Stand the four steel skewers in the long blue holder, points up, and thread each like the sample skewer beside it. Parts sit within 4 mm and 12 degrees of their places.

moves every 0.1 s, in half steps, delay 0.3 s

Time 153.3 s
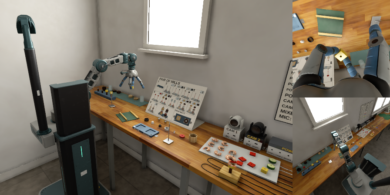C519 R465614661500600500520500598024t500477658i607500651m500519657r393500651e405561621

B567500497
B565500497
B563500497
B561500497
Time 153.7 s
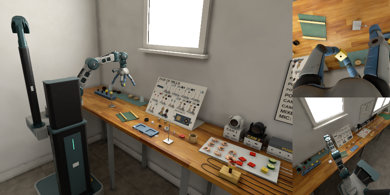C519 R444614682500600500521500598024t500477658i607500651m500519657r393500651e384561642

B559500497
B557500498
Rt500505498m500494498 B554500498
B551500498
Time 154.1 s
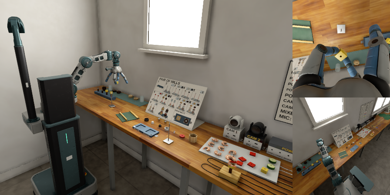C519 R424614702500600500521500598024t500477658i607500651m500519657r393500651e366561661

B549500498
B546500498
B543500498
B540500498
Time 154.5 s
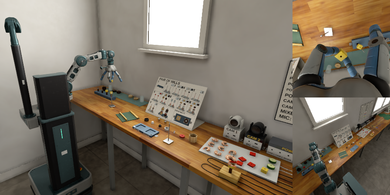C519 R410614715500600500522500598024t500477657i607500651m500520658r393500651e350561677

B536500499
B533500499
B530500499
B527500499
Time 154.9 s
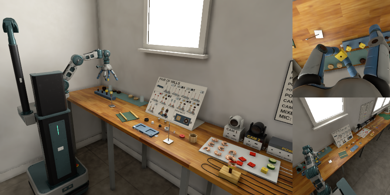C519 R397614729500600500522500597024t500478657i607500651m500520658r393500651e339561689

B523500499
B520500499
B516500499
B513500500
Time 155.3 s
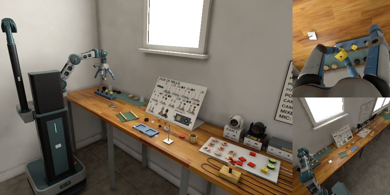C519 R390614736500600500523500597024t500478657i607500651m500520658r393500651e330561697

B509500500
B505500500
hold
hold
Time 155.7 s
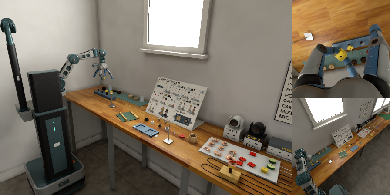C519 R387614740500600500523500597024t500478657i607500651m500520658r393500651e327561702

hold
hold
R496502505500508500500
R492506512500516500500
R486512523500524500500
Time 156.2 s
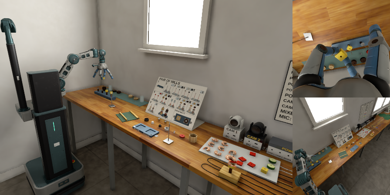C519 R387614740500600500523500597024t500478657i607500651m500520658r393500651e326561702

R483514528500530500500
R480516529500534500500
R480516529500536500500e488500517
R480516531500536500500e489500515
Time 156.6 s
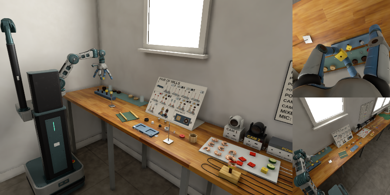C519 R385616743500600500535500594024t500478657i607500651m500520658r393500651e324561705

R480516531500536500500e488502517
R482514532500536500500e488502519
R482514532500536500500e490502518
R480516531500536500500m500492497
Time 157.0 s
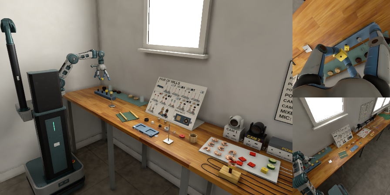C519 R380620750500600500561500579024t500478657i607500651m500520658r393500651e322562708

R480516531500536500500
R480516531500538500500
R482514532502536501500
R482516530502536501500
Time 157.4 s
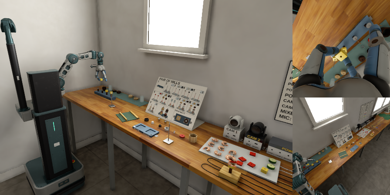C519 R377623756500600500578500563024t500477657i607500651m500520658r393500651e320562713

R482514530501536498500
R483514528500532500500
R483512526500528500500
R488510517500522500500
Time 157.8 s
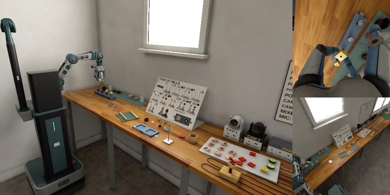C519 R373627763500600500593500537024t500477658i607500651m500520658r393500651e318563717

R489508513500516500500
R493504510500512500500
R498502506500508500500
R499502504500504500500
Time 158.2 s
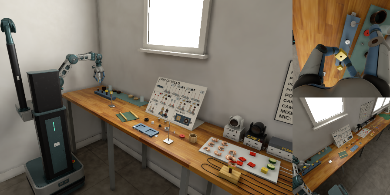C519 R370629768500600500598500522024t500477658i607500651m500520658r393500651e316564720

hold
hold
hold
hold
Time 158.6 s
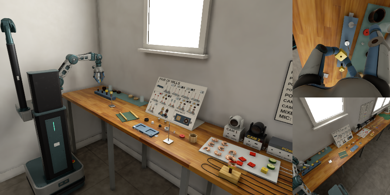C519 R369629769500600500599500517024t500477658i607500651m500520658r393500651e316565720

R513502512
R526508525
R529516528
R523520522
R513518512
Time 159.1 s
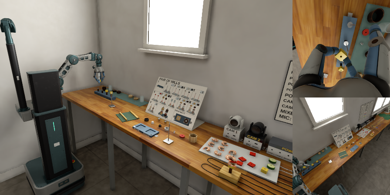C519 R372630771500600500599500517024t500477658i607500651m500520658r393500651e319568723

R505520504
R500532500
R500546500
R500564500
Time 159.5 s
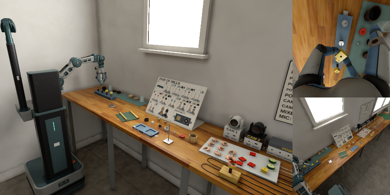C519 R375635774500600500599500517024t500477658i607500651m500520658r393500651e322573725

R500574500
R498568499
R500552500
R500536500
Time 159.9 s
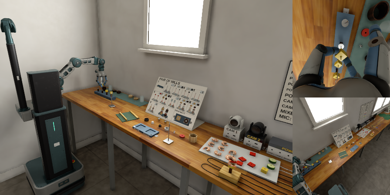C519 R375647774500600500599501517024t500477658i607500651m500520658r393500651e322574726

R500524500
R500512500
hold
hold
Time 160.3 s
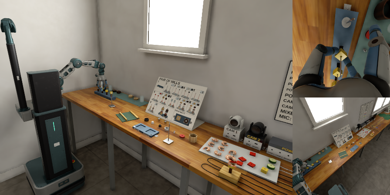C519 R375656774500600500599500517024t500477658i607500651m500520658r393500651e323575727

hold
Rt500503499m500494497
Rt500501500m500498499
Rt500499500m500501500
Rt500497500m500503500
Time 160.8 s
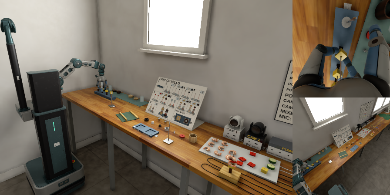C519 R375656774500600500599500517024t500477658i607500651m500520658r393500651e323575727

Rt500495500m500505500
Rt500493500i508500495m500508500r492500495
Rt500497500i512500492m500506500r488500492
Ri513500490r487500491
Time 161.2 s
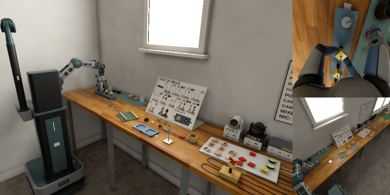C519 R375656774500600500599500517032t500473658i607500651m500524658r393500651e323575727

R498498499i510500492r490500492
R498482499i506500494r494500494
R501460498i504500496
R502432492r498500498
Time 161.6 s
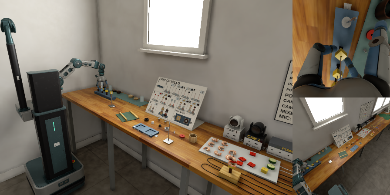C519 R375655774500600500599500517039t500471658i621500641m500529658r379500641e323575727

R507414483500498500500
R516412461500494500500r499500499
R523422440500490500500
R531434422500488500500
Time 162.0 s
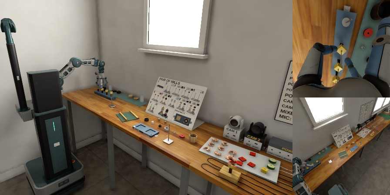C519 R375643773500600500598500517039t500471658i623500638m500529658r377500639e322572725

R533442414499486502500
R536448413499486502500
R535452417500486500500
R530456424498488499500
